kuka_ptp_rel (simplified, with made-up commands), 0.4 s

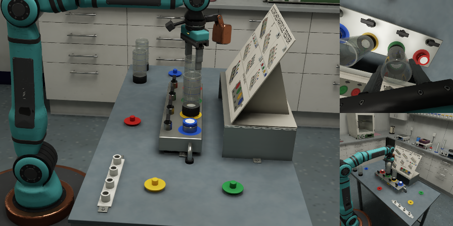R joints -35 -2 93 0 89 -26, 526 333 199, 0 1 -100, -88 47 0, 57. Base. Camera 1332 -956 753, -51 74 -44, 81 58 2

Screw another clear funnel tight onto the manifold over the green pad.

PTP_REL {A1 0.03, A2 -0.03, A3 1.29, A4 0.00, A5 -1.26, A6 -0.03}
GRIP(47.1)
